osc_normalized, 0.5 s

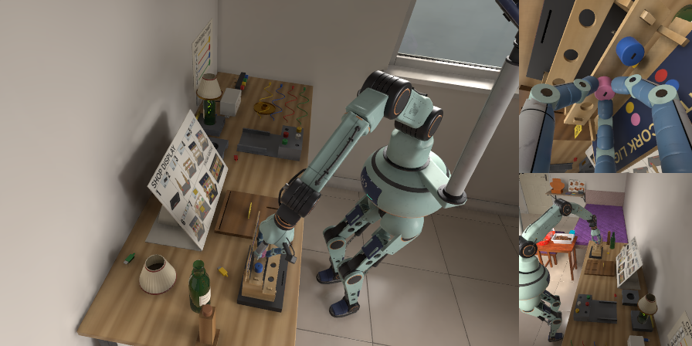R 576 294 138, 25 -12 -96, 89 -36 28, 18, tips 0 -17 147, 14 8 146, -15 9 147. Base. Camera 793 870 971, -22 -72 -66, -97 22 9

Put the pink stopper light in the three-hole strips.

[0.003, -0.001, -0.019, 0.000, 0.000, 0.000, 0.96, 0.000, -0.018, 0.011, 0.018, 0.007, 0.012, -0.022, 0.016, 0.018, 0.000, 0.000, 0.000]
